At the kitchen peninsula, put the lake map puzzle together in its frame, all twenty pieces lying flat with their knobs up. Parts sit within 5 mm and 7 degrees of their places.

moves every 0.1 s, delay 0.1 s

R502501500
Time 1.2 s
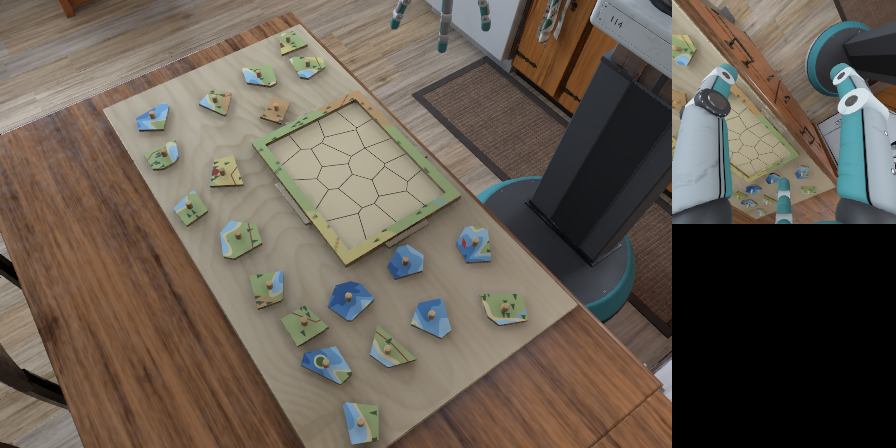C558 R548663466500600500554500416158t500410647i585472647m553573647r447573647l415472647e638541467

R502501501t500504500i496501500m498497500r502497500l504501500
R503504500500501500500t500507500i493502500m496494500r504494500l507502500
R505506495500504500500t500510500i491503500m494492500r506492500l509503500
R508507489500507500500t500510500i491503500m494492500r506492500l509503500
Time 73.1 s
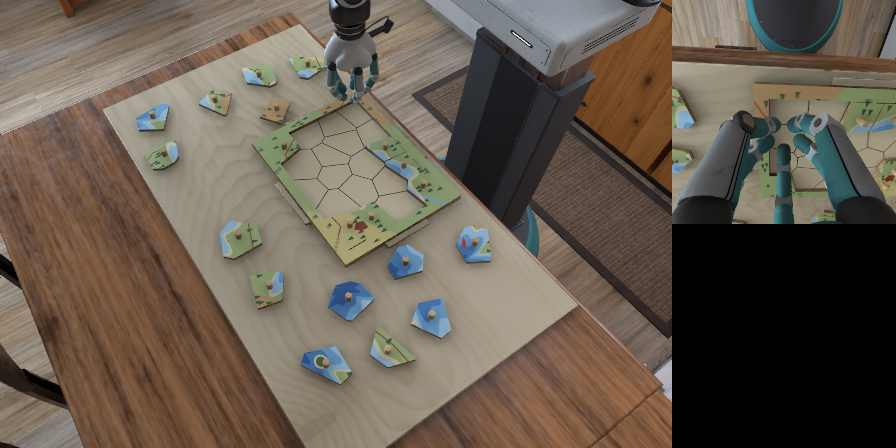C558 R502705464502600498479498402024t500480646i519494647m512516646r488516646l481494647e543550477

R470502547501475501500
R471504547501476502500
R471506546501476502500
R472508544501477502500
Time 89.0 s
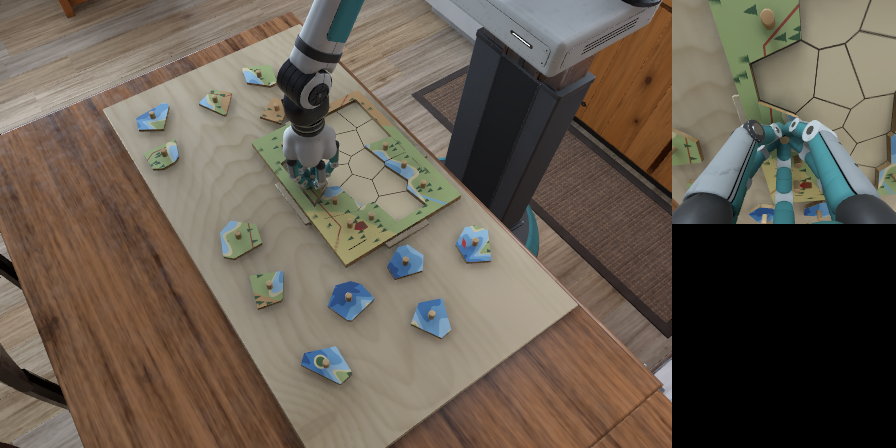C558 R485712407500600500588500452008t500489647i511497647m507510647r493510646l489497647e534569447

hold
R500500501
hold
R500501501
R500502502
R500503502
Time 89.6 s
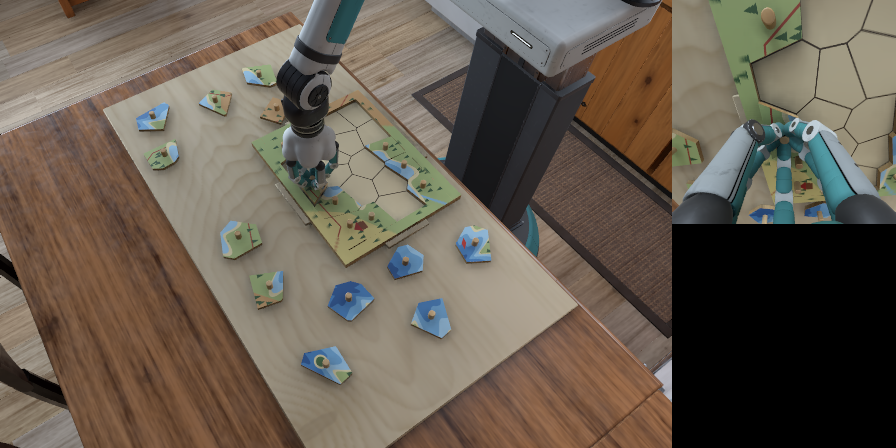C558 R485713407500600500588500452008t500489647i511497647m507510647r493510646l489497647e533570446

R500504501
R500504499
R501503498
R501501499
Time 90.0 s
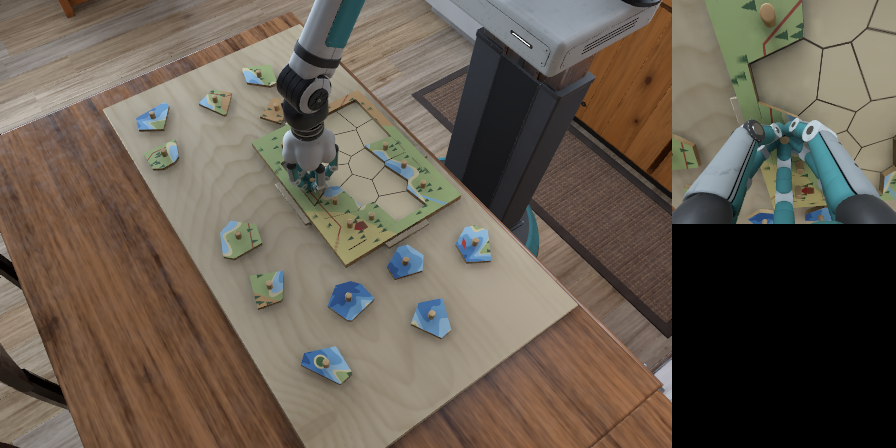C558 R484715406500600500588500452008t500489647i511497647m507510647r493510646l489497647e533571445

R500500500
hold
hold
R500500501t500505497i493503496m495493495r504494496l508503495
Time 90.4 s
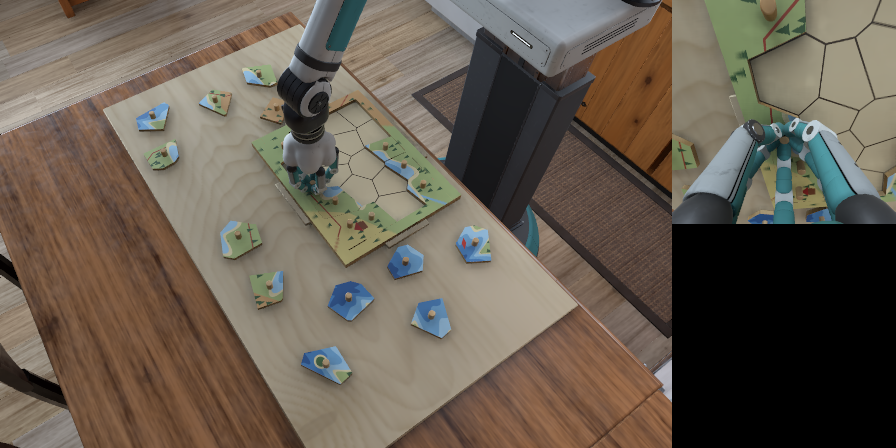C558 R485716406500600500588500452008t500489647i511497647m507510647r493510646l489497647e533572445

Rt500502499i498501499m498498499r501498499l503501499
R500500502t500499500i501500500m500501500r499500500l499500500
Rr499501500
Rt500499500i501500500m500501500l499499500
Rt500499500i501499500m501501500r499501500l499499500
Rt500497500i503499500m502502500r498502500l497499500
Rt500493500i507497500m504506500r496505500l492497500
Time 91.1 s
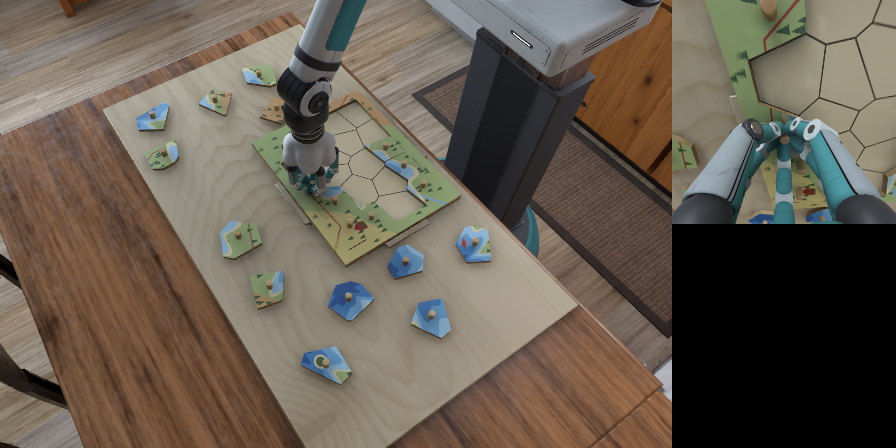C558 R485716406500600500588500452012t500487647i513496647m508512647r491512647l488496647e533572445

Ri509497499m505507499l490496499
Rt500494500i508497499m505506499r498503500l491496499
Rt500496500i503499500m503503500l496499500
R500496501i500500501m500499500l501500500
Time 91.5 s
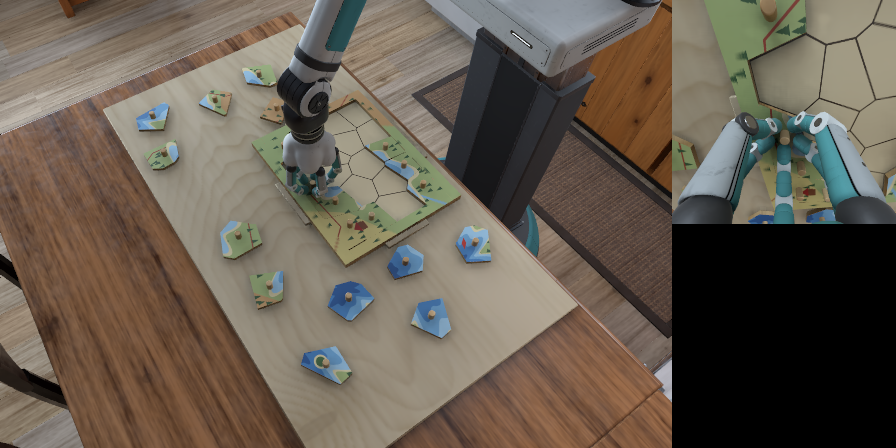C558 R485716406500600500588500452025t500481646i521494646m513518646r488516646l479493646e533572445

R500492500t500501500i499500500m499499500r501499500l501501500
R500486499500498499500t500506498i495502497m496495497r504495497l505502497
R498482494500495499500t500501500i499500500m500501500r500500501l499500500
R493481480500488500500t500498501m500500501r499502501l500500501
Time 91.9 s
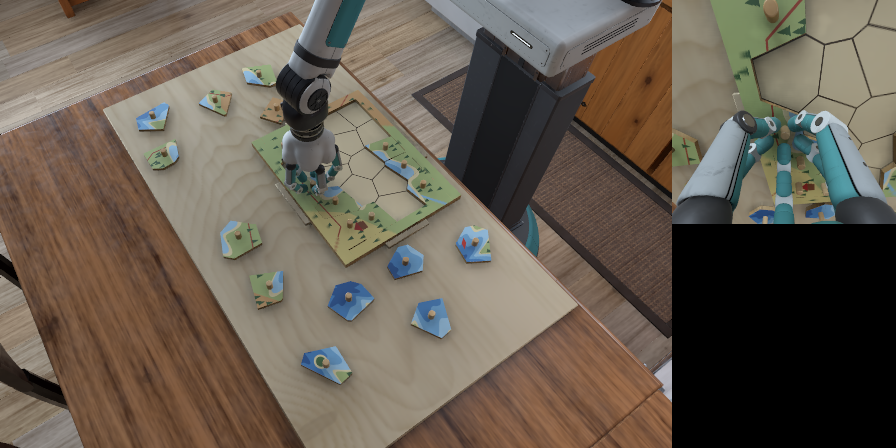C558 R484712405501600500589499454020t500483646i518494645m511516645r490514645l481494645e534570446

R489484466500481500500t500497501r498502501l500500502
R485488454500474500500r499501500l501500501
R482492447500470500500i499500500
R482496445500469500500
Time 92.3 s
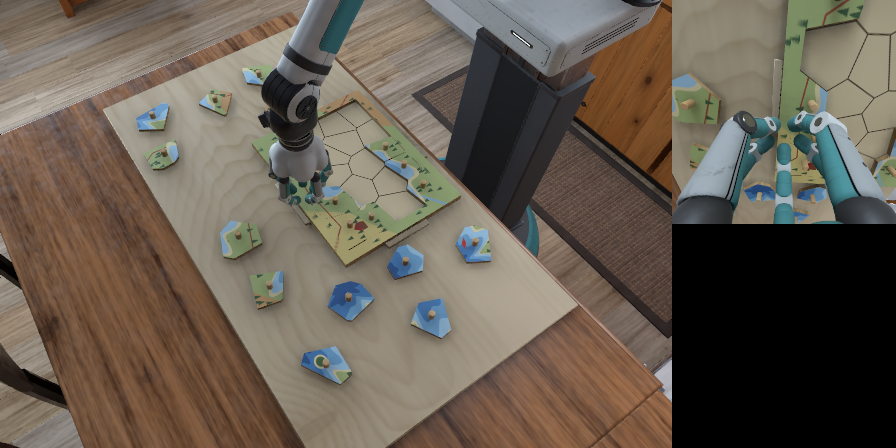C558 R479706388501600501599500485024t500480647i520494647m512517647r488516646l481494647e534577438

R482499447499469500500
R484502450499471501500
R485505454499474501500
R487508461499478500500
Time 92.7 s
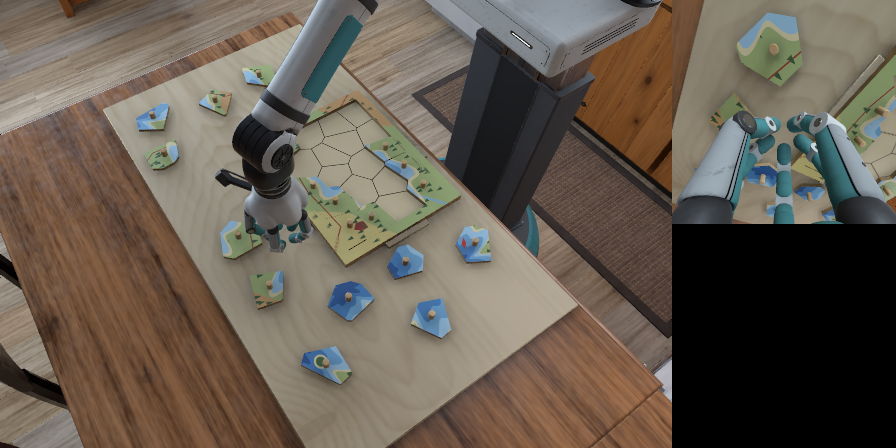C558 R471706365500600501595499530024t500480646i519494646m512517647r488516646l481494647e531595428

R488510468499481500500
R491512475498485500500
R495515486498492501500
R498515496499497501500
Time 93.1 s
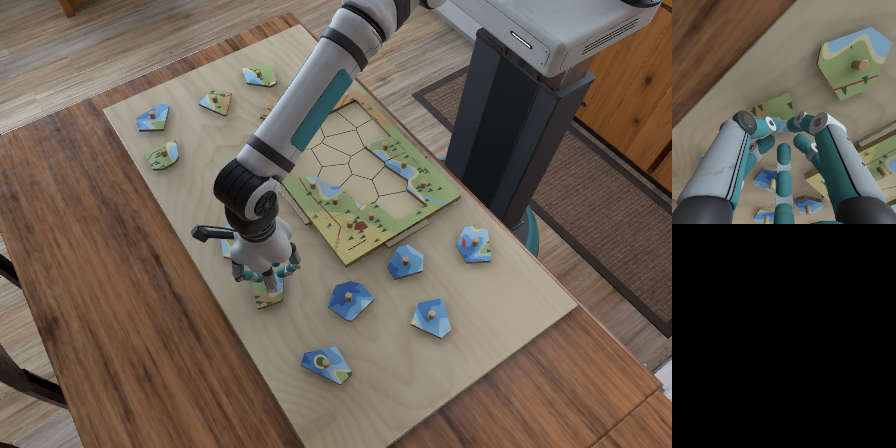C558 R467711352501600501585499553024t500480646i519494646m512517647r488516646l481494647e529612424

R500511500
R500506501
R501502501
R501500502
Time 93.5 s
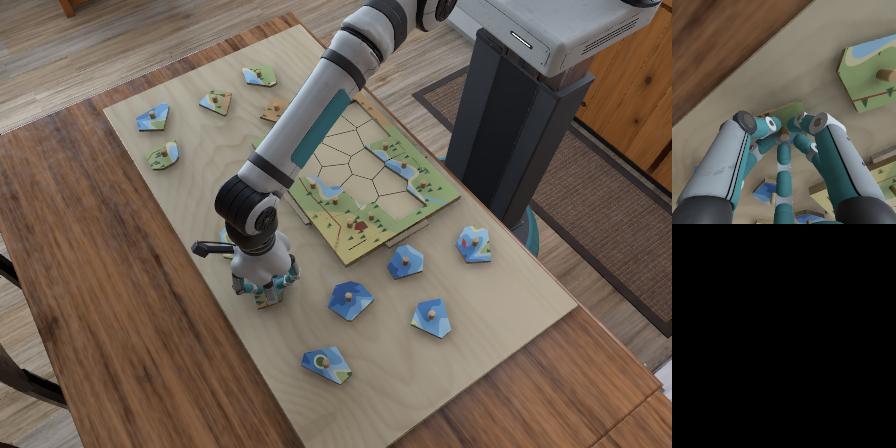C558 R466716350500600500583500555024t500480646i519494646m512517647r488516646l481494647e529619423

hold
hold
R500499502t500503500i498501500m499498500r501498500l503501500
Rt500505500i496502500m497496500r503496500l505502500
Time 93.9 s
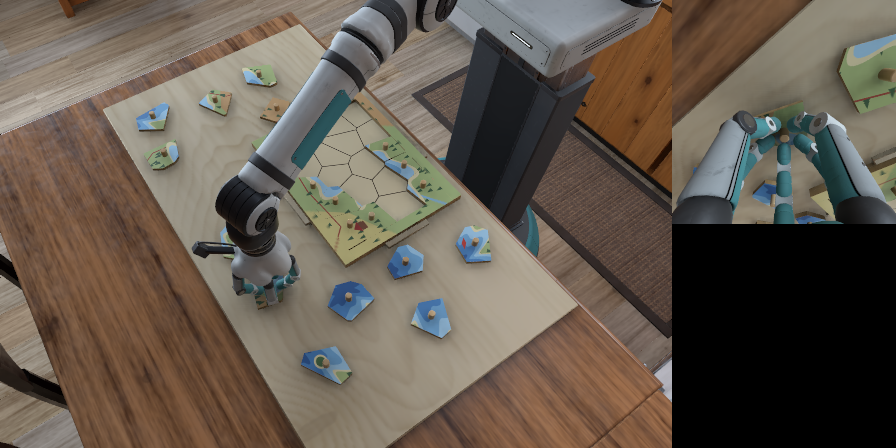C558 R466717350500600500583500555023t500481647i518494647m512516647r488516646l482494647e529619423

R501500502i495502500
Rt500505500i495502500m497496500r503496500l505502500
Rt500505500i495501500m497496500r503496500l505502500
Rt500505500i495501500m497496500r503496500l505502500
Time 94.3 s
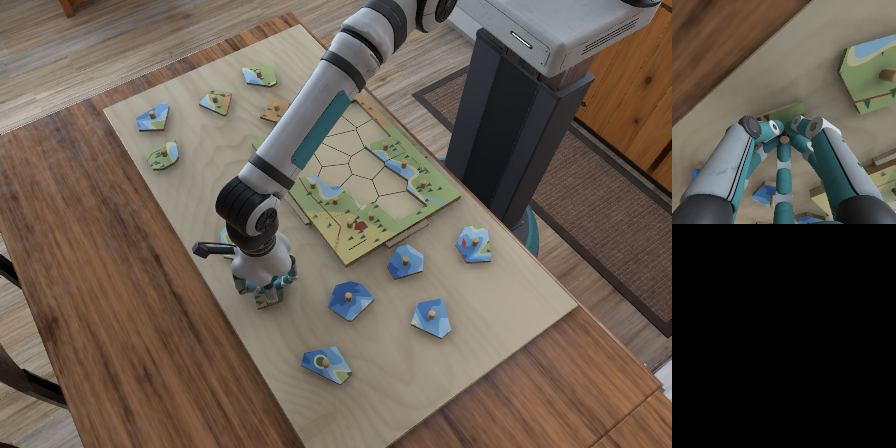C558 R466717350500600500583500555012t500487647i513496647m509512647r492511647l487496647e529619423

Rt500505500i495502500m497495500r503496500l506502500
Rt500502499i497501498m498498498r502498498l503501498
Rt500505497i493502495m496494495r505494495l508502495
R501499502t500507495i490503493m494491493r506491493l511503493
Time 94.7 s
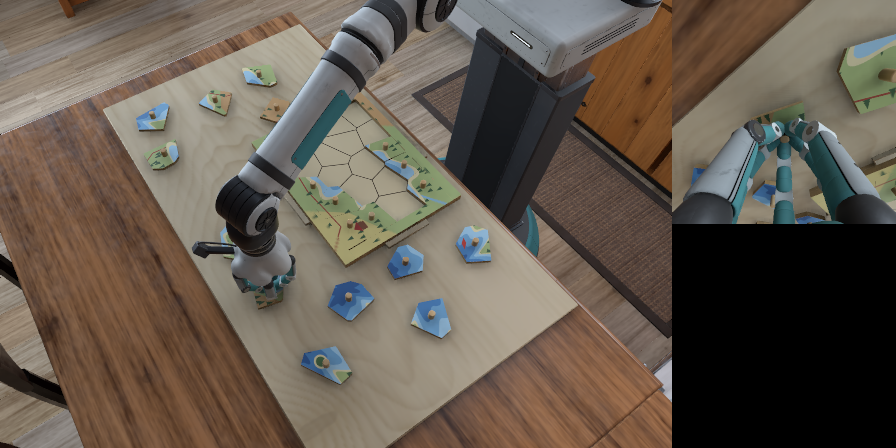C558 R466717350500600500583500555009t500488647i512496648m508511648r493511647l489497648e529619423

R500495502l510503494
R501491502m494492495
R502486504500501500500
R503483507500504500500r505492495
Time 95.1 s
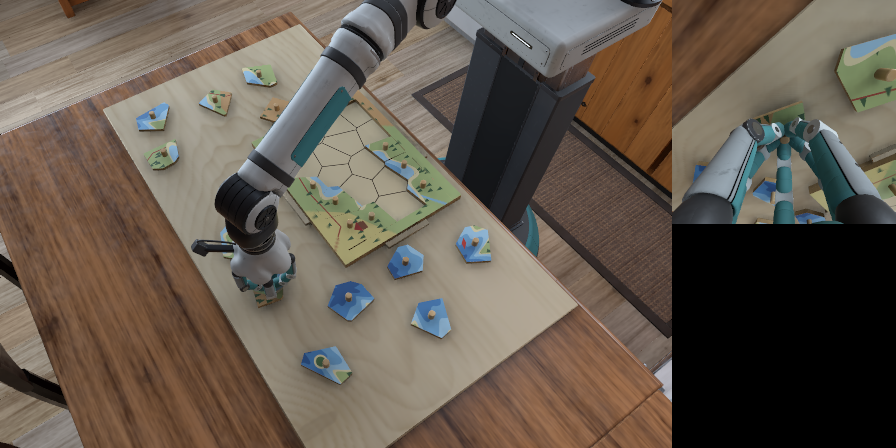C558 R466715350500600500584500555008t500489646i511496646m507510646r493510646l489497647e529617423

R507482515500513500500
R513483525500521500500
R517485533500527500500
R520487538500532500500
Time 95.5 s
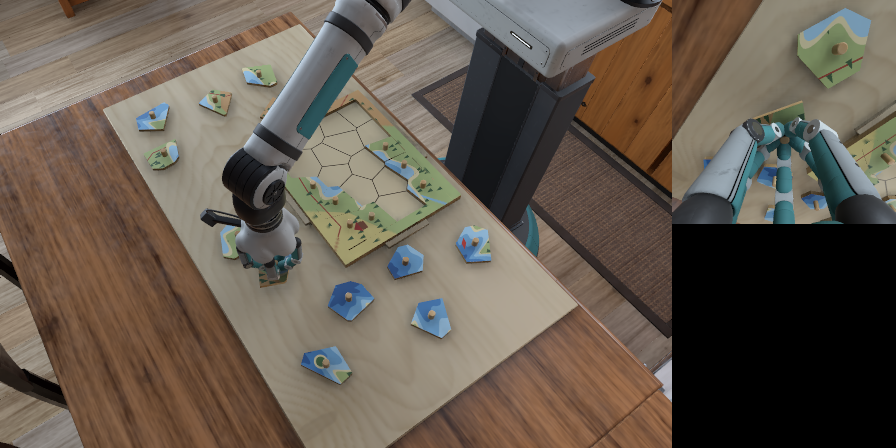C558 R470708358500600500594500534008t500489646i511496646m507510647r493510646l489497647e531602425

R522489542500536500500
R524491546500539499500
R525493549500542499500
R525494549501543499500
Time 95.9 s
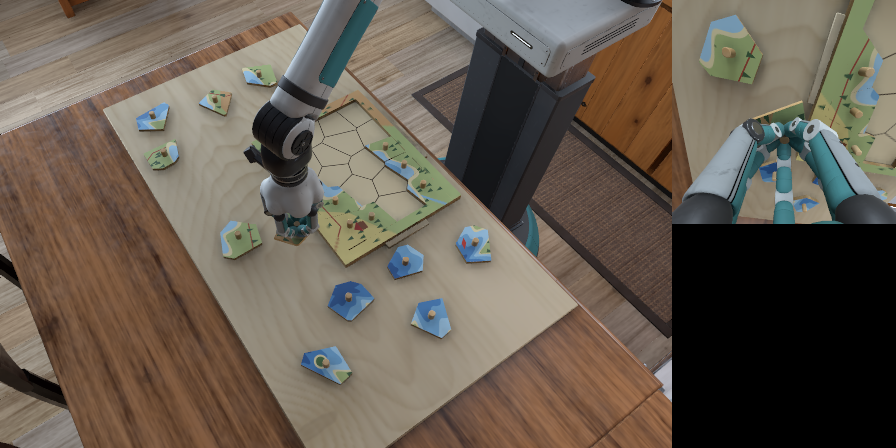C558 R480704376500600499598500478008t500489646i511496646m507510647r493510646l489497647e535580434

R526495549501542499500
R526497549501542499500
R525498549501543500500
R525499549501543500500
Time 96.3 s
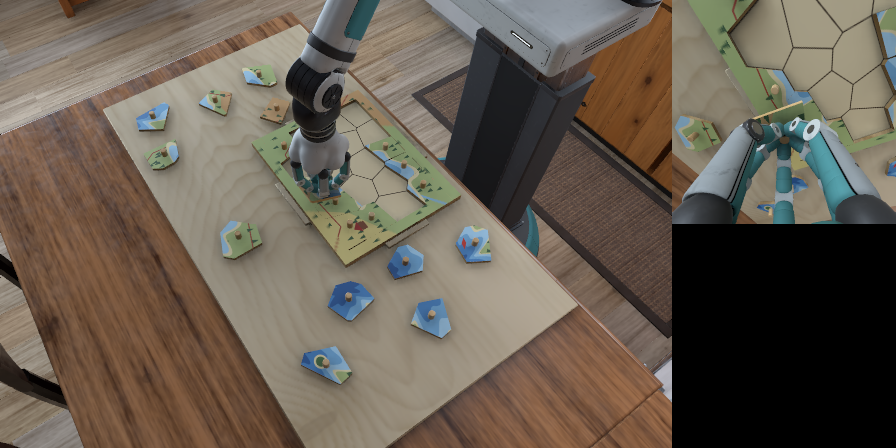C558 R491702398500600500564500423008t500489646i511496646m507510647r493510646l489497647e540566444

R526499549500542499500
R526500549500542499500
R525502549500542500500
R525504548501542500500
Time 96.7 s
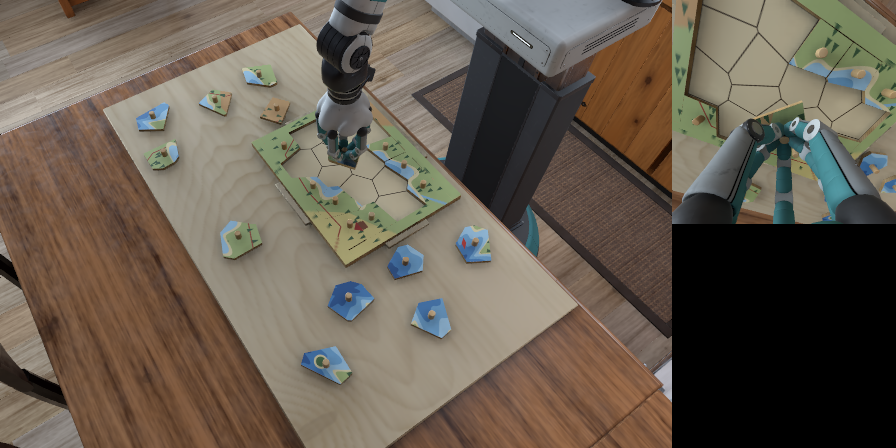C558 R504703421500600499496499400008t500489646i511496646m507510647r493510646l489497647e546554456

R524506547501541499500
R522509542500537500500
R518511535500531500500
R512513524500520500500
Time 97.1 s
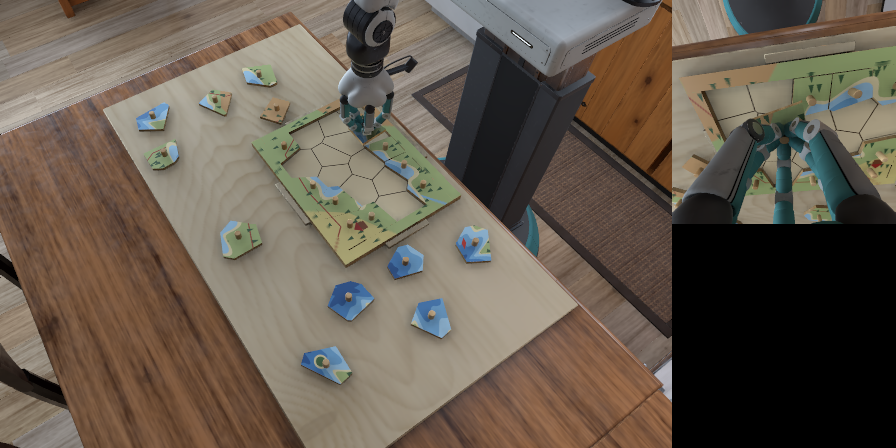C558 R512706438500600499448499415008t500489646i511496646m507510647r493510646l489497647e548551462

R507513514501511500500
R503510506
R501507502500501500500
hold
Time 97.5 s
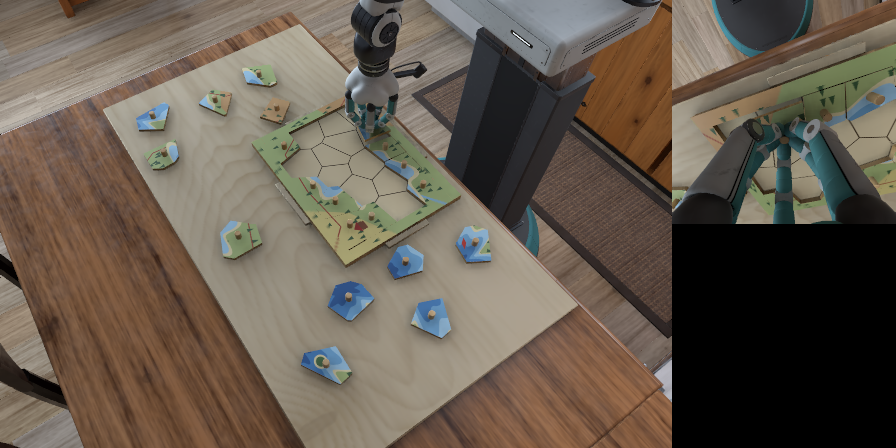C558 R515712443500600500436500423008t500489646i511496646m507510647r493510646l489497647e544553462

R501500501
hold
hold
R500500501
hold
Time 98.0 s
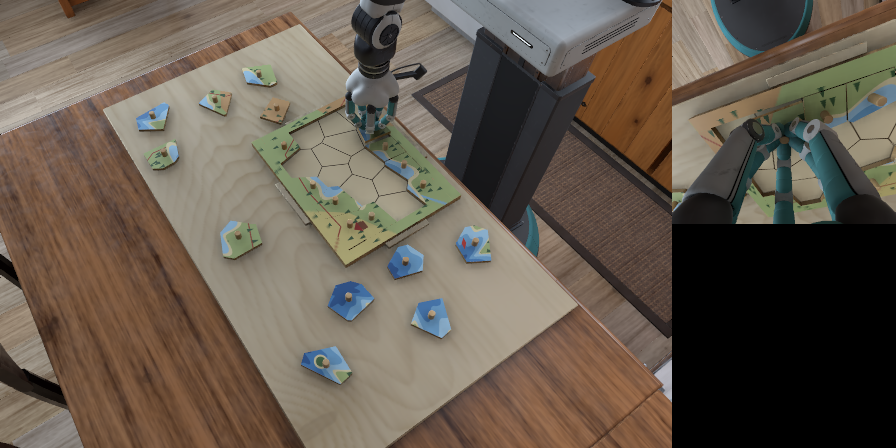C558 R515712443500600500436500423008t500489646i511496646m507510647r493510646l489497647e544554461

hold
R500499502500502500500
R500500502499503499500
R501501502
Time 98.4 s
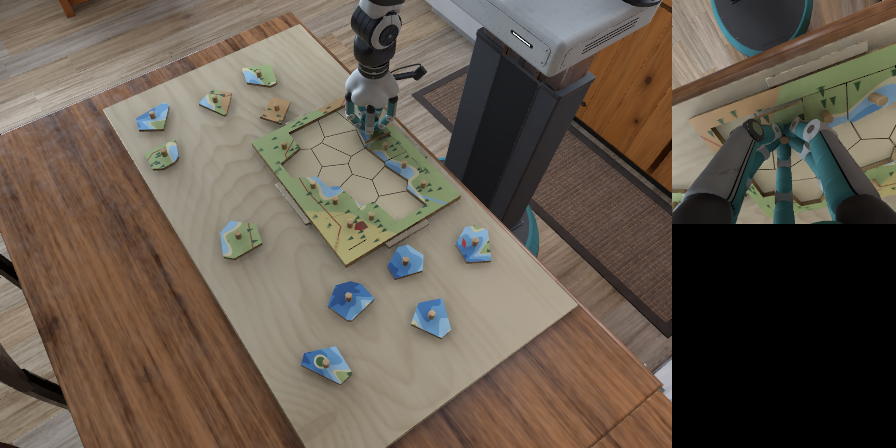C558 R515712443500600500435500424008t500489646i511496646m507510647r493510646l489497647e544554461

R501502502500500500500
R500504502i492504495r505493495
R500504501
R502503500
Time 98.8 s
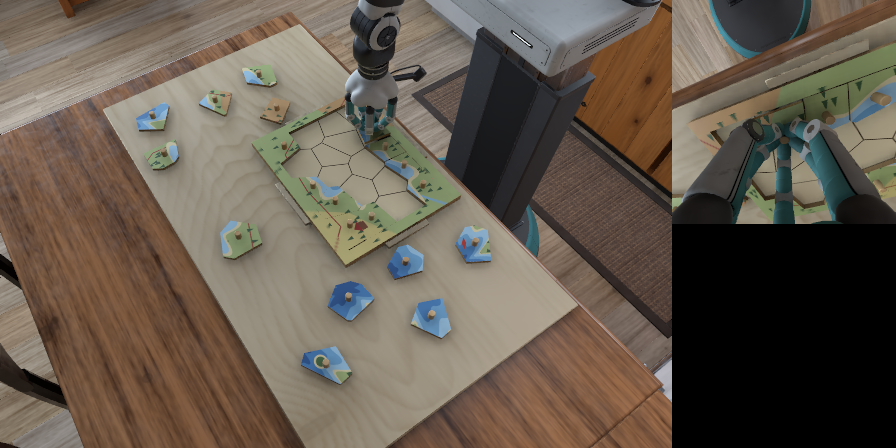C558 R515714443500600500434500425008t500489646i511497646m507510647r493510646l489497647e542555461

R503503500
R503502501
hold
R501500501
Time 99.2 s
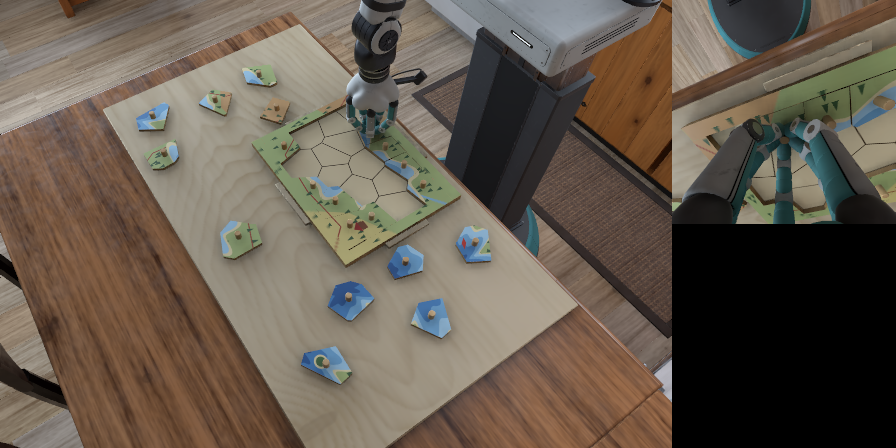C558 R516715443500600500434500425008t500489646i511497646m507510647r493510646l489497647e542556460

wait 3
Rt500503499i496501498m497496498r503496498l505501497
R500500502t500499500i499500500m500499500r500499500l501500500
Ri501500500m500501500r500501500l499500500
Rm500501500r500501500
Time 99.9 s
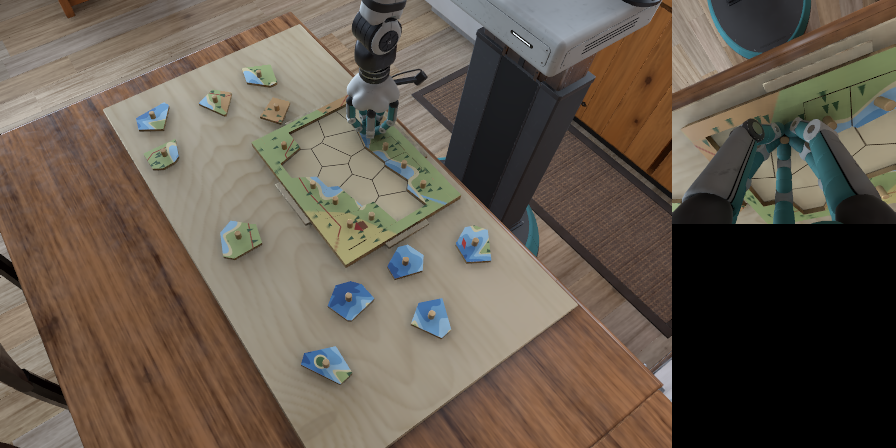C558 R516716443500600500434500425011t500488647i513496647m508512647r492512647l488497647e541556460

Rt500499499i501500499m500501499r499501499l499500499
Rm501501499
Rt500495500i505498500m503504499r497504499l495498500
Rt500493501i506498500m504505500r496505500l493497500
Rm503503500
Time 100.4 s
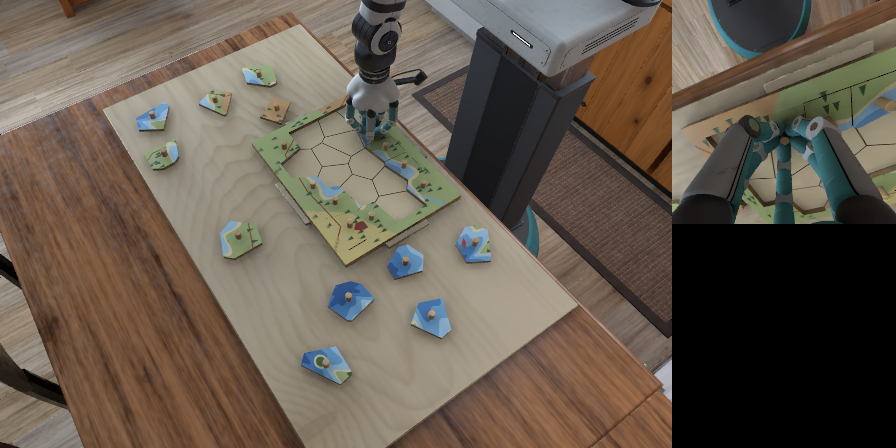C558 R516716443500600500434500425019t500483646i516495646m510515646r490514646l484495647e541556460

Rr498502500
R500498501l499499500
R500496501i500499500
R500492502r500500501
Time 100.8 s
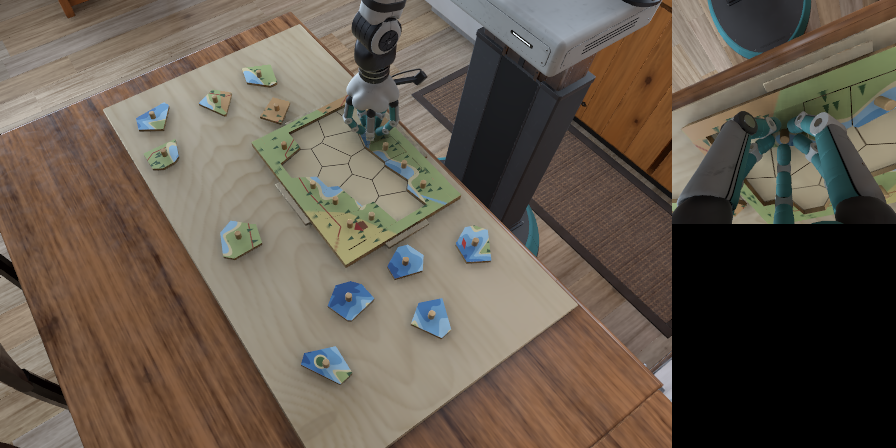C558 R516715443500600500434500425024t500480647i519494646m512516646r488516646l481494647e542555460

R498486503500499500500
R492483507500496500500
R481484516500492500500
R469486524500487500500
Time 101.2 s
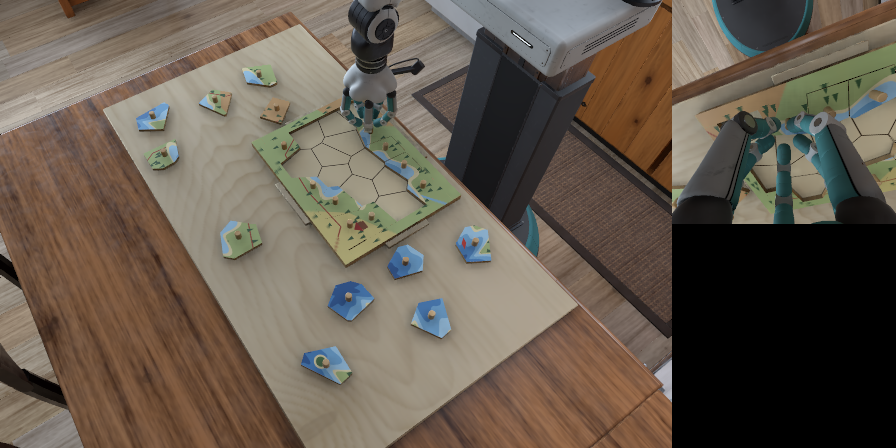C558 R513710445500600500437500422024t500480647i519494646m512516646r488516647l481494647e545552463

R461489529500483500500
R457492531500482500500
R457495532500482500500
R457497533501481501500
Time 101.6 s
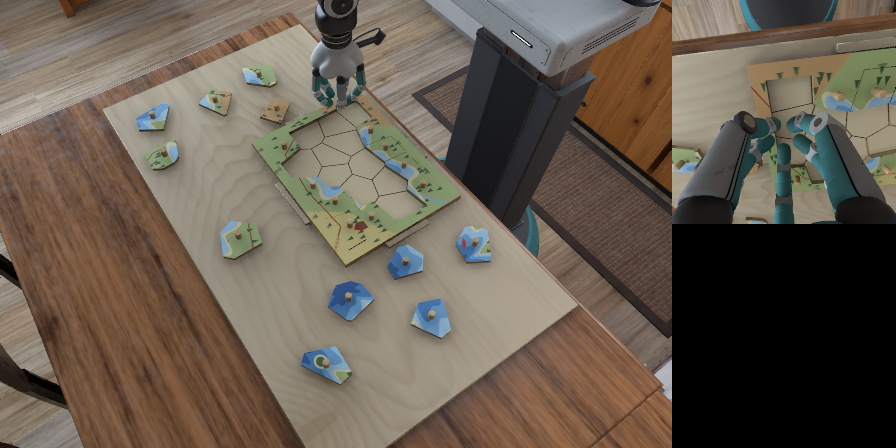C558 R495705457501600499459499409024t500480647i519494646m512516646r488516647l481494647e541552472

R457499532501481501500
R457500532501481501500
R457501532501481501500
R457503532500481500500
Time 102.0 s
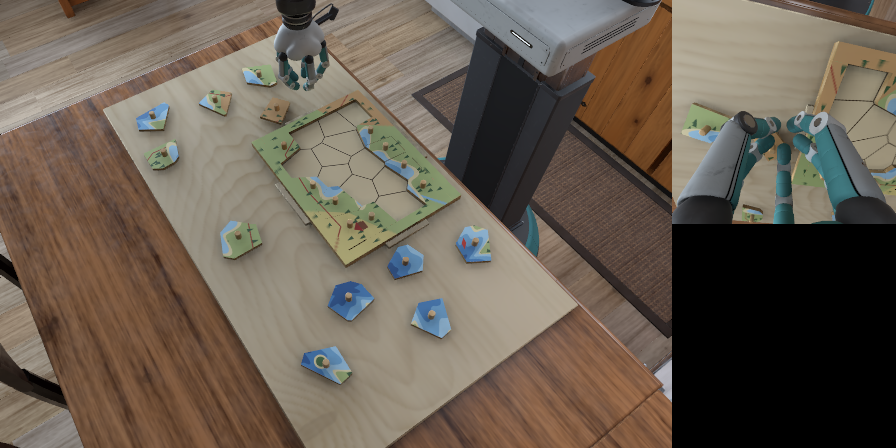C558 R474705473500600500490500400024t500480647i519494646m512516646r488516647l481494647e530558481

R457505532500482500500
R459507530500482501500
R464510527501484501500
R472513521501488501500
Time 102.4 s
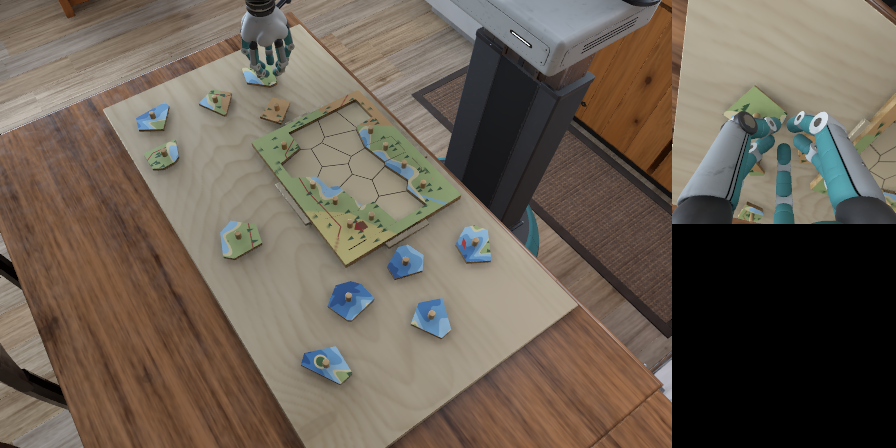C558 R457708485501600499514499401024t500480647i519494646m512516646r488516647l481494647e523565487

R484516512500493501500
R494515505500497501500
R500511501
R501506500
